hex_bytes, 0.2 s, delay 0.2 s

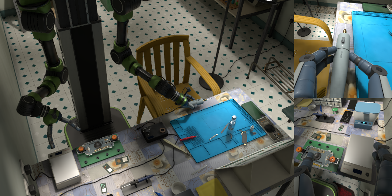R -381 1219 920, 54 64 -54, -71 0 -71, 126, tips 0 -75 145, 12 74 146, -12 74 147. L 299 1352 1281, 73 60 33, 41 0 -91, 25, tips 0 20 144, 12 -21 146, -12 -24 146. Base. Camera 1398, 1 72 70, 100 -1 0

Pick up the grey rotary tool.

800800800800800800000800800800800800800800800800800800800800800800EB2800800800800800800800800800800800800
